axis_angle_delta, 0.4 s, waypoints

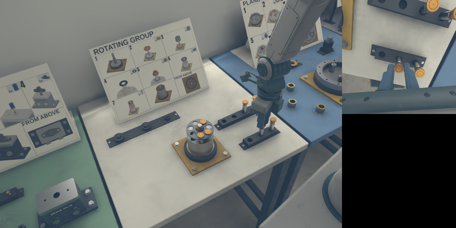R 398 -95 81, -1 -1 -100, 16 -99 0, 20. Camera 51 473 746, 61 -38 -69, -60 -79 -10

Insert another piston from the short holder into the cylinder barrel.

position: 0.5 0.9 11.5; rotation: 0.97 0.22 -0.05 0.5; gripper: 0.0
